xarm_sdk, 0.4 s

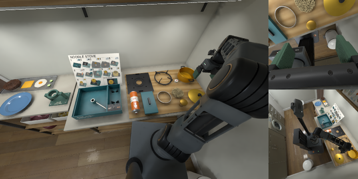R 417 -226 313, 0 0 -100, 0 -100 0, 94. Base. Camera 11 171 715, 57 4 -82, 7 -100 0
arm.set_servo_cartesian([417.1, -225.9, 313.4, 180.0, 0.0, 0.0])
arm.set_gripper_position(850)
base.move(0.0, 0.0, 0.0)

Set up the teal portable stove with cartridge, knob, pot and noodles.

arm.set_servo_cartesian([430.2, -206.9, 306.2, 180.0, 0.0, 0.5])
arm.set_gripper_position(488)
base.move(0.0, 0.0, -0.1)
